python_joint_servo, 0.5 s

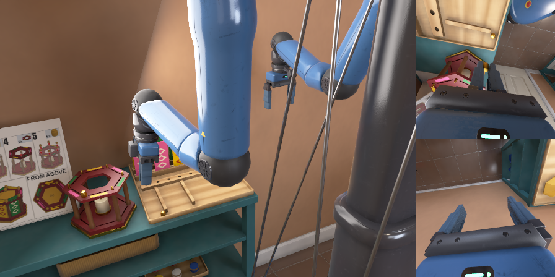R joints 6 20 87 0 -107 -6, 553 -263 1004, 0 0 -100, 0 100 0, 94. L joints 11 -7 109 -9 -100 74, 390 311 942, 1 16 -99, -100 5 0, 14. Torso joints 832. Base. Camera -410 458 1450, 82 -36 -44, -42 -91 -5
right.servo_j([0.101, 0.356, 1.516, 0.000, -1.873, -0.101])
right.gripper.move(0.094)
left.servo_j([0.188, -0.114, 1.901, -0.163, -1.745, 1.300])
left.gripper.move(0.014)
torso.move(0.832)
base.move(0.000, 0.000, 0.000)

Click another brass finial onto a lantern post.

left.servo_j([0.413, -0.022, 1.870, -0.158, -1.771, 1.070])
left.gripper.move(0.000)
